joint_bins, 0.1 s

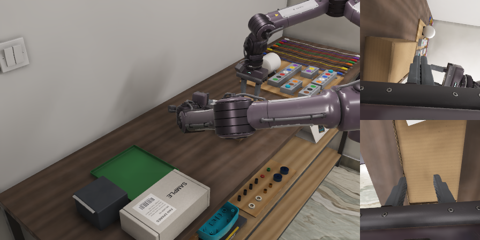R joints 107 24 -116 84 -72 17 61, 550 -133 144, 1 0 -100, 100 -4 1, 47. L joints 82 36 -117 71 15 40 -6, 633 26 152, 20 -94 -26, 9 -25 96, 0. Torso joints 747. Base. Camera -23 1028 823, 53 -66 -53, -79 -62 -1

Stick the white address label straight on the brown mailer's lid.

128 128 128 128 128 128 128 109 122 108 129 107 134 139 131 0 128 128 128 128
